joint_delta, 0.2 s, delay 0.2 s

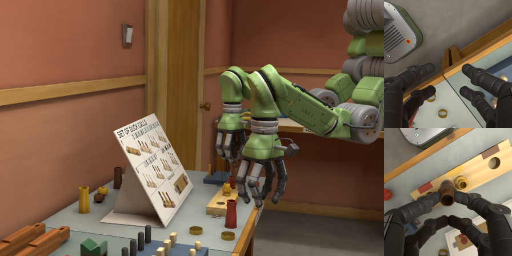R joints -22 0 38 72 125 142 84, 478 -33 964, -1 1 -100, 46 89 0, 15, tips 18 -16 146, 18 15 145, -18 5 143, -18 -6 143. L joints 45 -22 50 87 115 154 -55, 320 440 983, 0 0 -100, 57 82 0, 36, tips 18 26 146, 18 -26 147, -18 -26 147, -18 26 147. Torso joints 840. Base. Camera 205 1490 1301, 26 -95 -15, -96 -26 3

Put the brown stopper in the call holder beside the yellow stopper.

R402665344426581375777485t500515494i500480491m500488494r500512494 L501499501500500501499499t500500500i500500500m500500500r500500500 B500500500
